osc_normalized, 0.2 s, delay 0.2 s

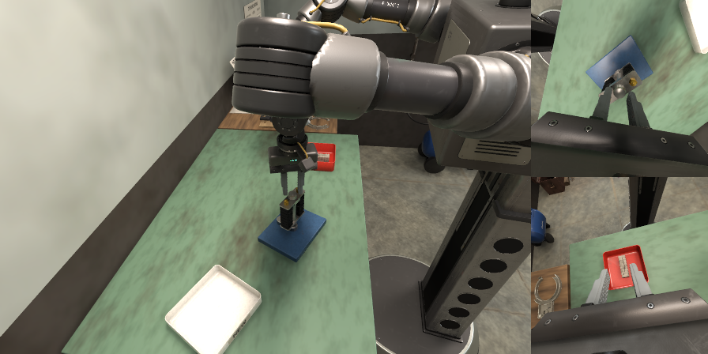R 483 -154 181, -64 -8 -77, -12 99 0, 36. L 439 215 168, 0 0 -100, 92 38 0, 28. Camera 299 743 640, 29 -73 -62, -94 -32 -7

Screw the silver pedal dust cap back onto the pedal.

[0.000, 0.000, 0.000, 0.000, 0.000, 0.000, 0.34, 0.002, 0.004, -0.005, 0.000, 0.000, 0.000, 0.50]
